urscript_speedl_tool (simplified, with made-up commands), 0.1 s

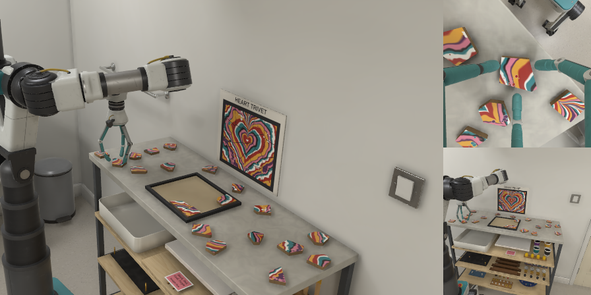R -365 761 1671, 0 100 0, -79 0 61, 57, tips 0 -35 199, 30 18 200, -30 17 199. Base. Camera 792, 2 38 92, 100 -6 0

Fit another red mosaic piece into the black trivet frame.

speedl(in_tool([0.001, -0.002, 0.021, 0.00, 0.00, 0.00]), a=5)
rq_move(171)
set_thumb([0.000, 0.000, 0.000])
set_index([0.000, 0.000, 0.000])
set_middle([0.000, 0.000, 0.000])
set_base([0.000, 0.000, 0.00])
